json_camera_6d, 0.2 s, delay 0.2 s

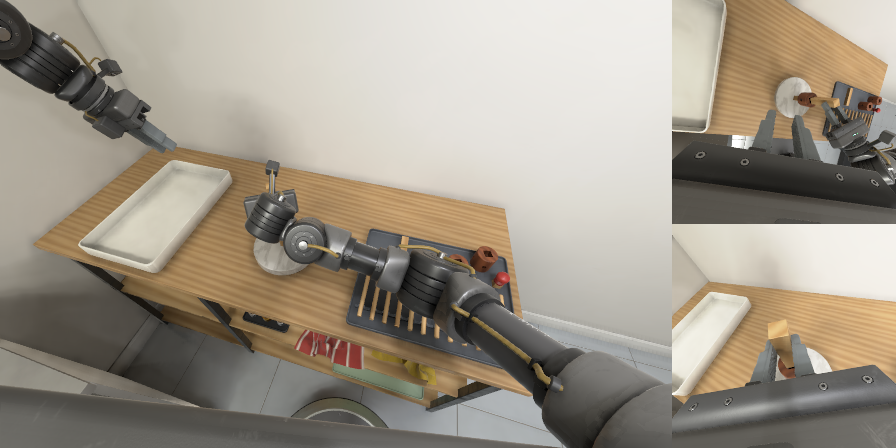R -163 -71 680, -21 -29 94, 97 -19 16, 21. L -376 -172 578, 38 39 84, 91 0 -42, 24. Base. Camera 727, 0 -64 -77
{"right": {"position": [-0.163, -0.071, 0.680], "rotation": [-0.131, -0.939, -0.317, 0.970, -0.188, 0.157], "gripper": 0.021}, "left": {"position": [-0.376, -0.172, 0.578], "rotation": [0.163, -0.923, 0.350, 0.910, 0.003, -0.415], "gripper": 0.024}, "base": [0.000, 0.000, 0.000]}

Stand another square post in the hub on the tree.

{"right": {"position": [-0.163, -0.062, 0.691], "rotation": [-0.131, -0.939, -0.316, 0.970, -0.188, 0.156], "gripper": 0.000}, "left": {"position": [-0.376, -0.172, 0.578], "rotation": [0.163, -0.923, 0.350, 0.910, 0.003, -0.415], "gripper": 0.024}, "base": [0.000, 0.000, 0.000]}
